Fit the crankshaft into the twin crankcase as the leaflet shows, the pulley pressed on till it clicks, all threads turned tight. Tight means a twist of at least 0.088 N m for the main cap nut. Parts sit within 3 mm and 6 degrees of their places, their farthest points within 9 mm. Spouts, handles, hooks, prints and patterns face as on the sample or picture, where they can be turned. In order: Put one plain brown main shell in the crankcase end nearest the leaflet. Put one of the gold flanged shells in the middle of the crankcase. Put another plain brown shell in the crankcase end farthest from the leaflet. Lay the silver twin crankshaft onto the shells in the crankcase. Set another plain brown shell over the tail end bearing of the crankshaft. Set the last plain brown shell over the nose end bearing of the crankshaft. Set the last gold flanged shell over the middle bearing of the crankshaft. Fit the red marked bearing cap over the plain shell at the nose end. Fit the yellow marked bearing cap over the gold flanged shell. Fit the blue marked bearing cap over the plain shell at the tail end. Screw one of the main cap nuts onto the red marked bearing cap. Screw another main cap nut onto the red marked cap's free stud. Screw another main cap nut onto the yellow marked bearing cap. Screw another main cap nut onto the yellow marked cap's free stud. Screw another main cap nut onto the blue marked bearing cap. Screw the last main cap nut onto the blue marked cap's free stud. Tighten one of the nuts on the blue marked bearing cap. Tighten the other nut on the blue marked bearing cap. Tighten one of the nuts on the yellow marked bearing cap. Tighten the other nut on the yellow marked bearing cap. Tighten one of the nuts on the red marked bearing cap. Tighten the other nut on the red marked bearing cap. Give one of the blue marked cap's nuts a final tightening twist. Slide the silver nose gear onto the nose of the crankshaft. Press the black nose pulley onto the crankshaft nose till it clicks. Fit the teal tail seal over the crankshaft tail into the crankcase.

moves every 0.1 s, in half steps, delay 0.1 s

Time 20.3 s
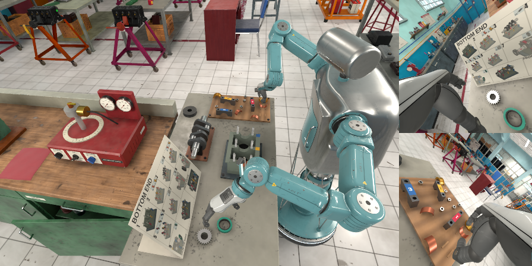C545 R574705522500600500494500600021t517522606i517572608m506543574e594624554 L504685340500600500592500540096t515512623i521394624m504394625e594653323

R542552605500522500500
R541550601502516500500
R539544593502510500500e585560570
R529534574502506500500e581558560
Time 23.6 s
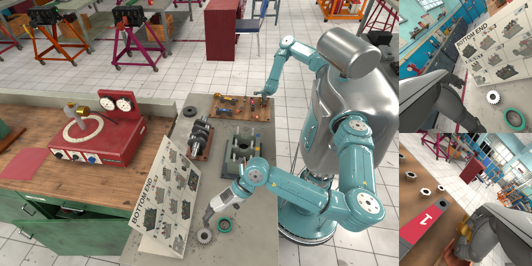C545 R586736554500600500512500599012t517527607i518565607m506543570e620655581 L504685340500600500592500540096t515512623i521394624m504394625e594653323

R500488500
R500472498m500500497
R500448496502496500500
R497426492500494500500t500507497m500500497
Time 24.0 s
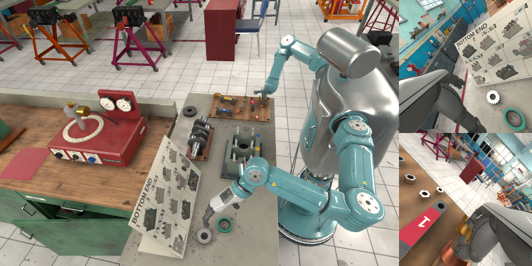C545 R586733554500600499512501599012t517527607i518565608m506543566e621654581 L504685340500600500592500540096t515512623i521394624m504394625e594653323

R493402482500488500500
R488386473500480500500e506450498
R481382461500470500500m500501499e493440492
R476386450500462498500e485422481
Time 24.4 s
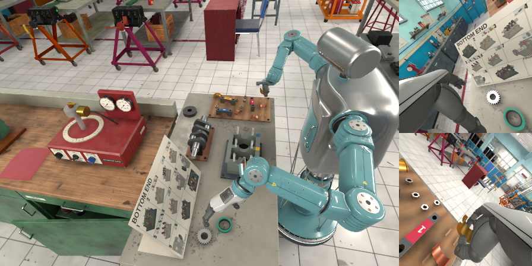C545 R585714550499600500503500600012t517527607i517565608m506543564e624647582 L504685340500600500592500540096t515512623i521394624m504394625e594652323

R469394438500454498500e478404468
R467400430500446500500e485398459
R468408420500440500500e489410459
R468416414500436500500e489432463
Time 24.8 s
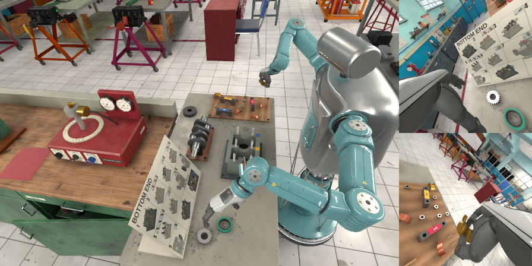C545 R579690538500600500470500595012t517527607i517565608m506544563e620628576 L504685340500600500592500540096t515512623i521394624m504394625e594652323

R461426411500432500500e488450467
R459434409500430500500e486462469
R459444407498428500500e482476473
R459452405498428500500e472492478
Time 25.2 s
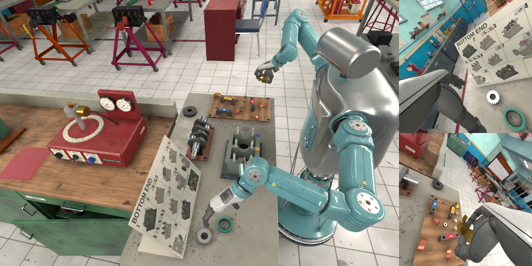C545 R571674519500600501428499569012t517527607i517565608m506544563e617615568 L504685340500600500592500540096t515512623i521394624m504394625e594653323

R457460407498430500500
R455468407498430500500
R457476407498430500500
R459482407498428500500
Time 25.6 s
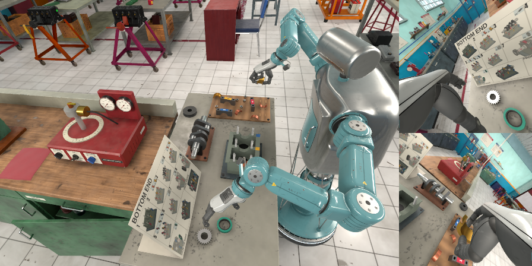C545 R564666501500600501405500530012t517527607i517565608m506544563e610614562 L504685340500600500592500540096t515512623i521394624m504394625e594653323

R457488409496428500500e454518473
R455496409496430500500e452520469
R455504407498430502500
R457514407498430502500
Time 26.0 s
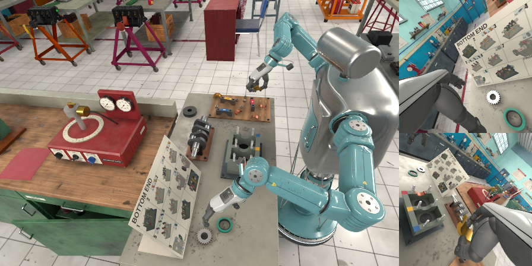C545 R555662479500600501404501472012t517527607i517565608m506544563e601616556 L504685340500600500592500540096t515512623i521394624m504394625e594653323

R457524407498430500500
R457536409498430500500
R455554409498430500500
R457570411498432500500e439574426
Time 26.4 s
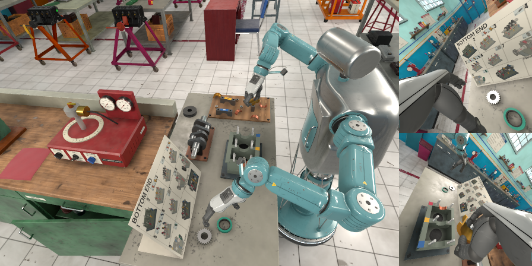C545 R546667459500600501431500427012t517527607i517565608m506544563e587625545 L504685340500600500592500540096t515512623i521394624m504394625e594653323

R462588423498440500500e449578428
R469604436500450500500e461582435
R479616453500464500500e472582448
R486612469498476502500
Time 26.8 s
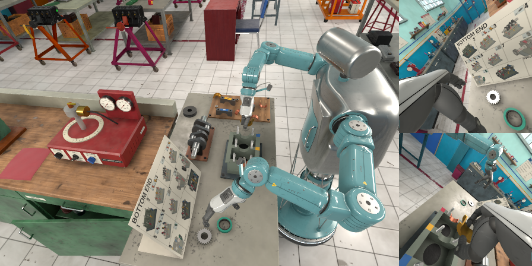C545 R539684442500600501469501405012t517527607i517565608m506544563e576642529 L504685340500600500592500540096t515512623i521394624m504394625e594653323

R493592484500486502500
R495562492500494500500
R498530498500498500500
R500510500
